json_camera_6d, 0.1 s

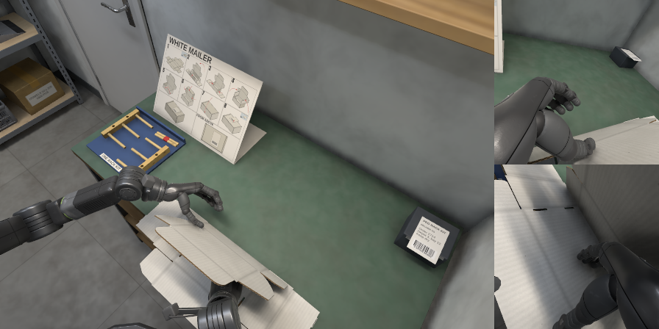R -70 337 798, -5 61 79, 6 -79 62, 96, tips 15 -12 123, 21 106 124, 7 107 125, -13 107 122, -28 104 102. L -103 139 843, 60 79 10, -69 58 -44, 55, tips 18 -12 124, 21 -82 125, 4 -82 125, -12 -82 122, -28 -85 109. Base. Camera 862, 0 -59 -81
{"right": {"position": [-0.070, 0.337, 0.798], "rotation": [-0.997, -0.079, -0.001, 0.061, -0.786, 0.616], "gripper": 0.096, "thumb": [0.015, -0.012, 0.123], "index": [0.021, 0.106, 0.124], "middle": [0.007, 0.107, 0.125], "ring": [-0.013, 0.107, 0.122], "little": [-0.028, 0.104, 0.102]}, "left": {"position": [-0.103, 0.139, 0.843], "rotation": [0.402, -0.195, -0.895, -0.688, 0.580, -0.436], "gripper": 0.055, "thumb": [0.018, -0.012, 0.124], "index": [0.021, -0.082, 0.125], "middle": [0.004, -0.082, 0.125], "ring": [-0.012, -0.082, 0.122], "little": [-0.028, -0.085, 0.109]}, "base": [0.000, 0.000, 0.000]}

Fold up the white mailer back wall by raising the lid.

{"right": {"position": [-0.069, 0.343, 0.804], "rotation": [-0.996, -0.086, -0.004, 0.064, -0.766, 0.639], "gripper": 0.096, "thumb": [0.015, -0.012, 0.123], "index": [0.021, 0.106, 0.124], "middle": [0.003, 0.105, 0.126], "ring": [-0.013, 0.107, 0.122], "little": [-0.028, 0.104, 0.102]}, "left": {"position": [-0.103, 0.139, 0.845], "rotation": [0.403, -0.195, -0.894, -0.689, 0.579, -0.437], "gripper": 0.058, "thumb": [0.014, -0.009, 0.124], "index": [0.021, -0.082, 0.125], "middle": [0.004, -0.082, 0.126], "ring": [-0.012, -0.083, 0.122], "little": [-0.028, -0.085, 0.109]}, "base": [0.000, 0.000, 0.000]}
